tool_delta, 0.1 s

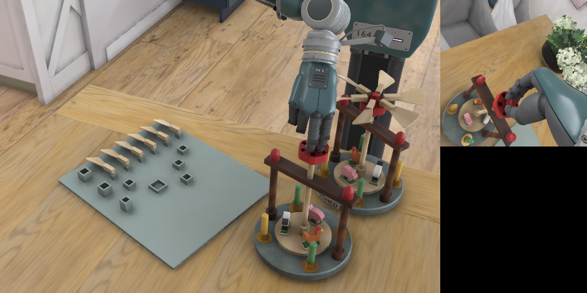R 169 601 782, -4 100 0, -17 -1 -99, 7, tips 15 34 124, 24 55 126, 6 58 125, -10 42 57, -21 41 52. Base. Camera 869, 0 62 79, 100 0 0

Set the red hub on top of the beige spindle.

R500500501500499500493t501507498i499497499m500496498r500500500l501500501 B500500500
